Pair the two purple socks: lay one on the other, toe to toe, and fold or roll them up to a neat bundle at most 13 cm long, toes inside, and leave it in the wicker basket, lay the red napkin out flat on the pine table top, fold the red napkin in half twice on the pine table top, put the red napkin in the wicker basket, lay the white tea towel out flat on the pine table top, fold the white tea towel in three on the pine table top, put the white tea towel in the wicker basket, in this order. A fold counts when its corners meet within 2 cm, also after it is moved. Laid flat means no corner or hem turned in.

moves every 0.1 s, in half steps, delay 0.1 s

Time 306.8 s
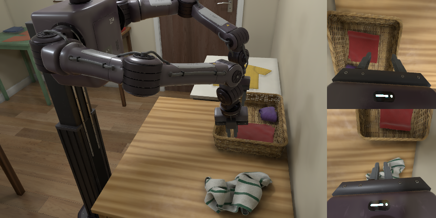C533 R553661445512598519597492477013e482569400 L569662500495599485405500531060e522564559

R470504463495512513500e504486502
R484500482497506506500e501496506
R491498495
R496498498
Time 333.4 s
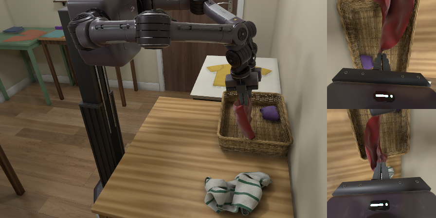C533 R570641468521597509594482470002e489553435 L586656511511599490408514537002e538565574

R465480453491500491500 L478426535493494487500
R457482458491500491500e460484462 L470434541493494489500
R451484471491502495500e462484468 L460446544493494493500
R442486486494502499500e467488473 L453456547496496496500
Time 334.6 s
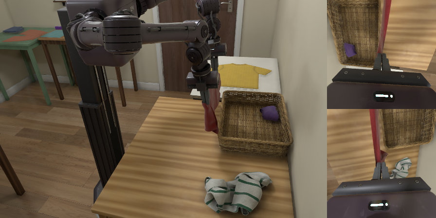C533 R532640471514599508595489469002e471549418 L551639535506599485405511530002e532552615

R457570496498500516500 L474572541515498508500
R461570492496498515500 L478570537513498507500
R466554487495498511500 L483556532513498505500
R474534485493500509500 L491538531512498503500
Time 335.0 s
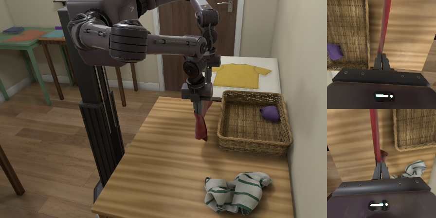C533 R525653475506599510595498469002e474555419 L545653539498599487405502530002e532558616

R482518482493500507500 L499520528
L503510526
R490504479
L507506523
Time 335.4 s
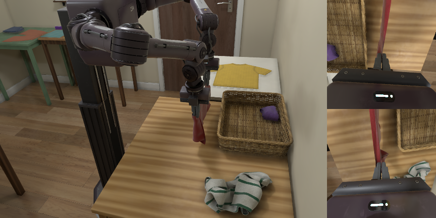C533 R524656476504599511595499469002e474557419 L543656539497599488405501530002e532560616

hold
hold
hold
hold
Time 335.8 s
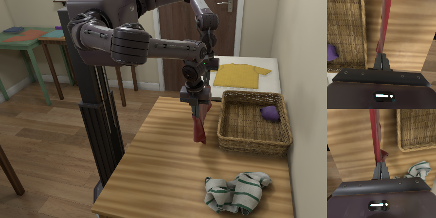C533 R524656475504599511595499469002e474557419 L543656539497599488405501530002e532560616

hold
hold
hold
R489504475492510505500 L502506518
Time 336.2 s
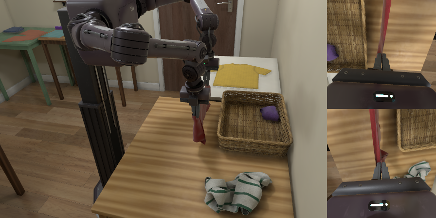C533 R524656476504599511595499469002e474557419 L543656539497599488405501530002e532560616

R489504471492520505500 L497506510510496499500
R489504469492528505500 L492506505512494499500
R491504469493532507500 L490506501512494497500
R491504471495534507500 L488506497510494497500
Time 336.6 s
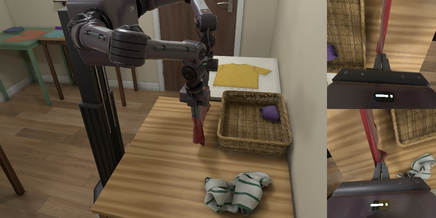C533 R524656473505599509588500453002e473558418 L542656537497599490404500528002e533561613

R491502475494536505500e498500498 L488506497508494499500
R493502477494536505500e498500500 L487504495508494499500e513496472
R496502478496536504500e500504500 L485504492506494499500
R496502480496536504500 L485504488506494499500
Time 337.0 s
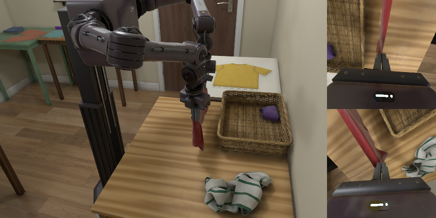C533 R523657470504600507572502431002e472559417 L539656534498600492403500524002e535561609

R496500482496536502500 L484504486506494499500
R496500482498536502500 L482502486504494500500
R494500483498536502500 L482502486502494502500
R494502481498536502500 L480504484502496502500
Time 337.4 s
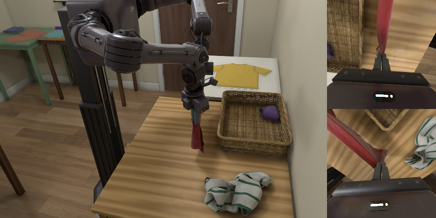C533 R523657466504600505551502414002e470560416 L535657531499600494402500519002e536561604

R496502480500536502500 L480502484502496500500
R496500480500536502500 L482502484502494500500
R496500480498536502500 L482502484502494500500
R494500481498536502500 L480500484502496500500
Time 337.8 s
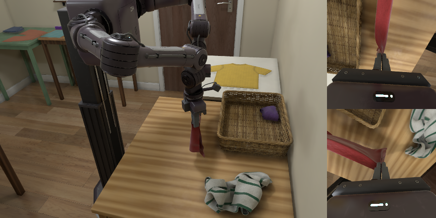C533 R522658461504600503525502403002e468561414 L532658527499600495401500515002e537562599

R494500481500536502500e491500495 L480500486502496500500
R496500480500536500500e491500495 L482502486500494500500
R496500480498536500500e496502498 L482500486500494500500
R494500481498534502500e493502495 L480500486502494500500
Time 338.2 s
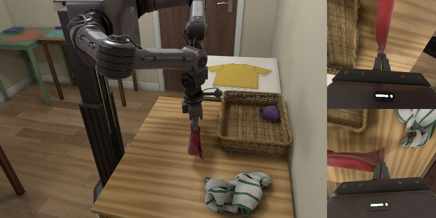C533 R521658456503600502497502400002e465562412 L528658523499600496401500511002e538563594

R494500481500534502500e491506493 L480502486502494500500
R494500479500536502500e492502497 L482500486500494500500
R494500479500536502500 L482498486500496500500
R494500481500536500500 L481500488502496500500e501494474
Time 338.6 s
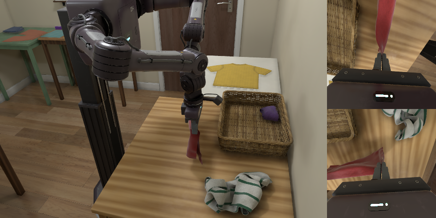C533 R520659451502600501470502405002e463562411 L524658520499600497400500507002e539564590

R494500481498536500500 L483500488502494500500e501488472
R494500481498536502500 L482502486500494500500e499490474
R494500481500536502500 L483502488500494500500
R494500481500536502500 L483500488502494500500e499496474
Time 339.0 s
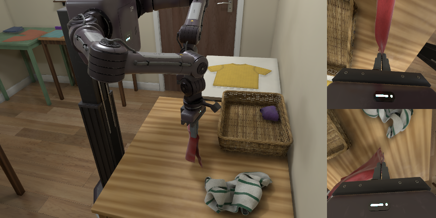C533 R519659446501600500445501416002e460563410 L520659516500600498400500503002e539562584

R494500481500534502500 L481500488502494500500e499496474
R494500483498532500500 L483500490
R494500485498530500500 L485500492500496500500
R497498490500522502500e494524499 L487500493500496500500
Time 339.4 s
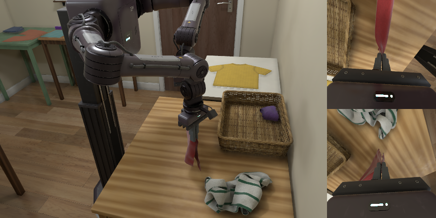C533 R518659442500600500425500433002e458564409 L517659513500600500400500499002e538562579

R497498492500514502500e494532499 L492500497
R498500496500508500500e498520500
Re502508502
R498498502
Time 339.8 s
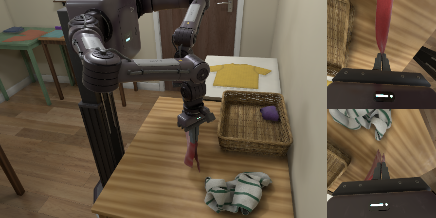C533 R518660440500600500419500441002e456568408 L516659512500600500400500498002e538563577

hold
hold
hold
L500498502
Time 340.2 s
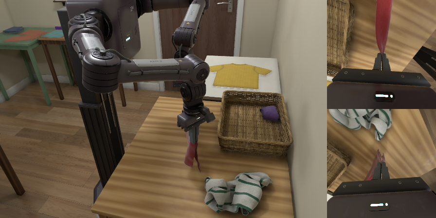C533 R518659440500600500419500441002e456569408 L516659512500600499400500498002e538563577

L504500500
hold
hold
hold
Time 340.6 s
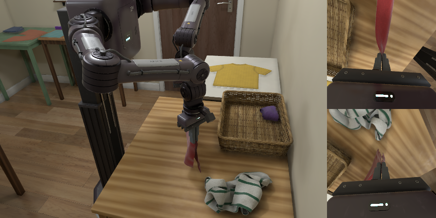C533 R518659440500600500419500441002e456569408 L516659512500600500400500498002e538563577

hold
hold
hold
hold
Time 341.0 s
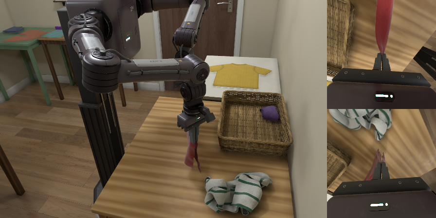C533 R518659440500600500419500441002e456569408 L516659512500600500400500498002e538563577

hold
hold
hold
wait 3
R494512501 L496512504
